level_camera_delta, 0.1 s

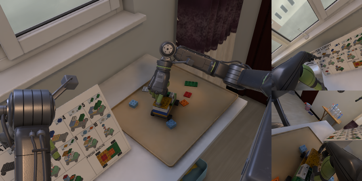R 45 747 734, 0 100 0, -43 0 -90, 29, tips 15 18 107, 16 80 108, 7 45 63, -10 43 56, -22 42 51. L -277 469 339, 0 100 0, 84 0 -54, 96, tips 15 12 123, 21 -106 124, 4 -106 125, -13 -107 122, -28 -104 102. Base. Camera 835, -6 67 74, 100 9 0

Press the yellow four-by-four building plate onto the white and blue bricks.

R500503500500499500485t500514495i502484495m500500500r500500500l500500500 L500500500 B500500500
